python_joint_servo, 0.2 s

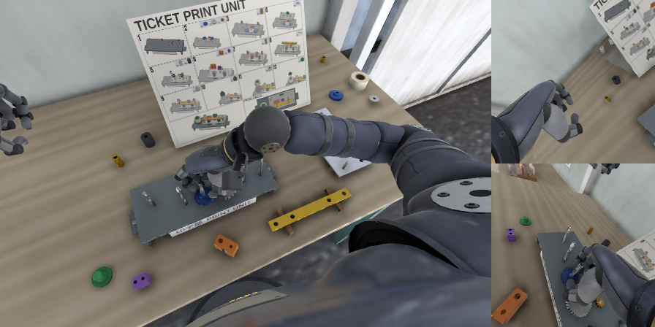R joints 39 44 -55 136 53 -70 34, 362 -39 903, -16 19 -97, 69 72 3, 16, tips 17 25 107, 17 68 108, 6 44 73, -10 43 63, -21 39 57. L joints 71 54 -51 124 63 -92 49, 509 200 1052, 0 0 -100, -98 17 0, 11, tips 18 -29 106, 18 -65 108, 7 -44 74, -10 -40 66, -22 -39 60. Torso joints 671. Base. Head -25 57. Camera 125 -29 1370, 49 -23 -84, -42 -91 0
right.servo_j([0.685, 0.770, -0.961, 2.382, 0.933, -1.224, 0.598])
right.gripper.move(0.016)
right.move_thumb(0.017, 0.025, 0.107)
right.move_index(0.017, 0.068, 0.108)
right.move_middle(0.006, 0.044, 0.073)
right.move_ring(-0.010, 0.043, 0.063)
right.move_little(-0.021, 0.039, 0.057)
left.servo_j([1.239, 0.941, -0.898, 2.162, 1.095, -1.609, 0.859])
left.gripper.move(0.011)
left.move_thumb(0.018, -0.029, 0.106)
left.move_index(0.018, -0.065, 0.108)
left.move_middle(0.007, -0.044, 0.074)
left.move_ring(-0.010, -0.040, 0.066)
left.move_little(-0.022, -0.039, 0.060)
torso.move(0.671)
base.move(0.000, 0.000, 0.000)
head.move(-0.430, 0.998)

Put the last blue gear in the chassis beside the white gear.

right.servo_j([0.781, 0.759, -0.905, 2.414, 1.041, -1.308, 0.642])
right.gripper.move(0.017)
right.move_thumb(0.017, 0.024, 0.107)
right.move_index(0.017, 0.069, 0.108)
right.move_ring(-0.010, 0.042, 0.064)
right.move_little(-0.021, 0.039, 0.059)
left.gripper.move(0.010)
left.move_ring(-0.010, -0.041, 0.065)
left.move_little(-0.021, -0.039, 0.059)
